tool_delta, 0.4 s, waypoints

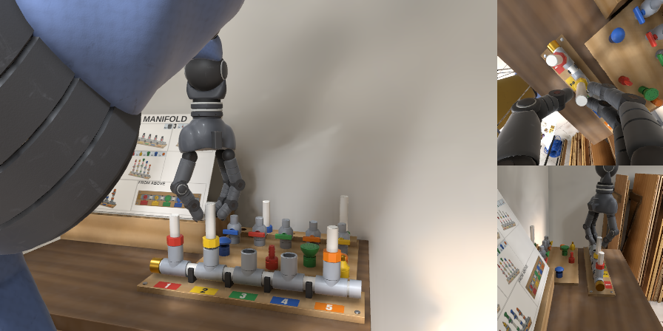R -79 185 729, 0 100 0, 87 0 50, 23, tips 0 -24 176, 15 22 178, -15 21 178. Camera 1168, 0 14 99, 100 1 0

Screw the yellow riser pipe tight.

R500499500500500502487t500507500i500492500m500493500
